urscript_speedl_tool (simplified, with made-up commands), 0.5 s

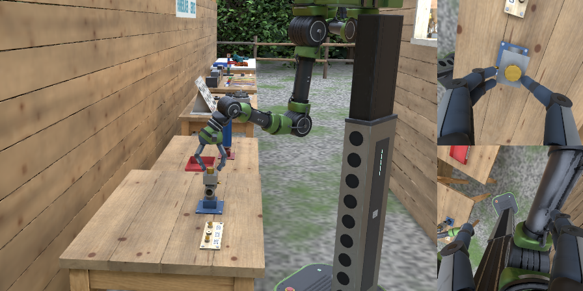R 557 -37 2305, -4 100 1, 86 3 51, 126, tips 0 -75 146, 12 74 147, -12 74 147. L -23 532 1630, 2 98 -19, -99 0 -10, 41, tips 0 27 145, 12 -31 146, -12 -31 147. Base. Camera 1544, 0 27 96, 100 -1 0

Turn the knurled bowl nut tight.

right: speedl(in_tool([0.001, -0.001, 0.000, 0.00, 0.00, 0.00]), a=5)
right: rq_move(0)
right: set_thumb([0.000, 0.000, 0.000])
right: set_index([0.000, 0.000, 0.000])
right: set_middle([0.000, 0.000, 0.000])
left: speedl(in_tool([0.013, -0.001, 0.003, 0.01, 0.00, -0.05]), a=5)
left: rq_move(162)
left: set_thumb([0.000, 0.003, 0.000])
left: set_index([0.000, 0.000, 0.000])
left: set_middle([0.000, 0.000, 0.000])
set_base([0.000, 0.001, -0.001])
